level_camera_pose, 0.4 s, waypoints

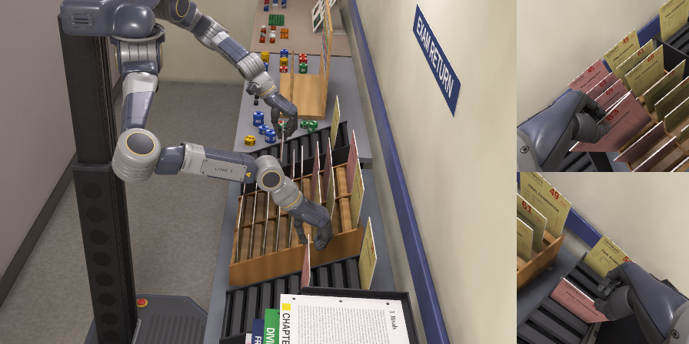R 158 969 1241, 1 100 0, 100 -1 5, 14, tips 15 33 124, 21 61 126, 4 61 125, -13 62 121, -27 64 110. L 104 949 1743, -1 99 -11, -97 2 22, 0, tips 15 -40 124, 21 -54 126, 4 -52 125, -12 -48 122, -27 -50 109. Base. Camera 2014, 2 53 85, 100 -3 0
R539742560501600500600499505014t500500500i500500500m500500500r500500500l500500500 L526737686499599489403502522000t500500500i500500500m500500500r500500500l500500500 B500500500

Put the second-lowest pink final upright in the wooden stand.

R538745560500600500600500505014m500500499 L526738684499599488403502522000t499490497i500508497m500501500r501503499
